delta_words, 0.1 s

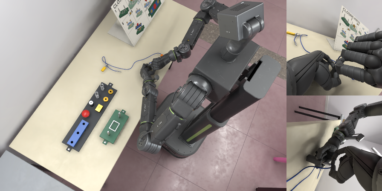R 138 1213 648, -83 47 31, -39 -9 -92, 0, tips 15 33 91, 20 42 92, 5 38 53, -8 36 47, -18 35 43. L 147 1265 654, 53 41 74, 83 -6 -56, 7, tips 15 -25 91, 16 -50 93, 5 -38 52, -9 -36 47, -18 -35 43. Base. Camera 1292, 7 94 35, 100 -8 0

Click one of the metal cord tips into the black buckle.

R down 1 away 1 tipaway 0 open 1t500506497i497496497m500500501r500500501l500500500 L right 0 tipaway 0 close 7t502481490i504519487m500500500r500500500l500500500 B500500500
